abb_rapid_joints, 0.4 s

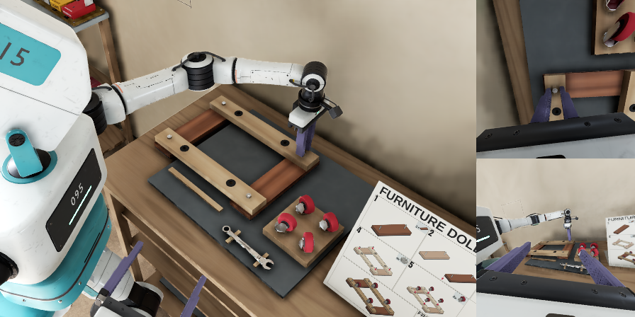R joints 11 57 -8 133 -55 47 -33, 353 -68 255, 15 99 -7, 94 -16 -29, 128. L joints 89 50 -83 51 -94 94 -27, 562 487 80, 0 0 -100, -46 -89 0, 22. Torso joints 296. Base. Camera 585 -517 1076, -15 67 -73, 98 22 1
T_ROB_R: MoveAbsJ [10.9,56.7,-8.2,132.8,-55.1,46.7,-32.9], vmax, fine, tool0;
T_ROB_R: g_MoveTo 128.0;
T_ROB_L: MoveAbsJ [88.9,50.4,-83.3,50.6,-94.1,94.1,-27.1], vmax, fine, tool0;
T_ROB_L: g_MoveTo 22.3;
Set_torso [296.3];
Set_base [0.0,0.0,0.0];

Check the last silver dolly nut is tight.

T_ROB_L: MoveAbsJ [90.7,54.4,-82.3,63.1,-93.5,97.7,-9.4], vmax, fine, tool0;
